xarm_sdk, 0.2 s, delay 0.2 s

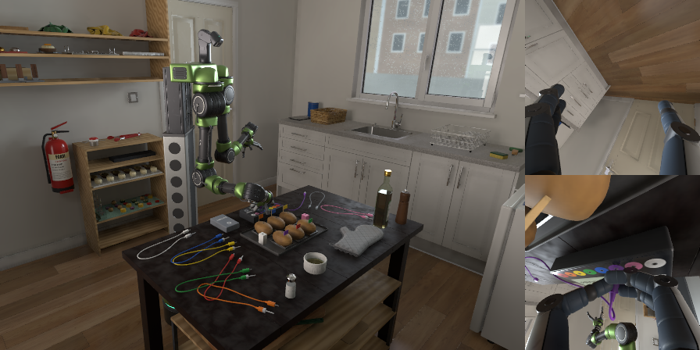R 341 -248 813, -10 64 -76, -92 -34 -17, 0, tips 0 -8 129, 12 0 126, -12 13 131. L 251 656 871, 29 59 -76, -89 -12 -44, 126, tips 0 75 145, 12 -74 147, -12 -74 147. Base. Camera 357 -1880 1549, -1 95 -32, 100 2 2
right.set_servo_cartesian([341.4, -247.7, 813.0, -167.6, 39.1, -61.8])
right.set_gripper_position(0)
right.move_thumb(0.0, -7.7, 128.7)
right.move_index(11.5, -0.4, 126.5)
right.move_middle(-11.5, 12.5, 130.8)
left.set_servo_cartesian([251.4, 655.5, 871.1, -149.8, 29.0, -66.3])
left.set_gripper_position(850)
left.move_thumb(0.0, 75.2, 145.4)
left.move_index(11.5, -74.1, 146.5)
left.move_middle(-11.5, -74.1, 146.5)
base.move(0.0, 0.0, 0.0)

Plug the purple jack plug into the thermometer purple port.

right.set_servo_cartesian([340.9, -247.3, 804.4, -167.6, 39.0, -61.8])
right.move_thumb(0.0, -2.8, 126.7)
right.move_index(11.5, 0.4, 126.4)
right.move_middle(-11.5, -3.4, 119.8)
left.set_servo_cartesian([251.3, 655.6, 871.3, -149.8, 28.9, -66.3])
base.move(-0.1, 0.1, 0.0)
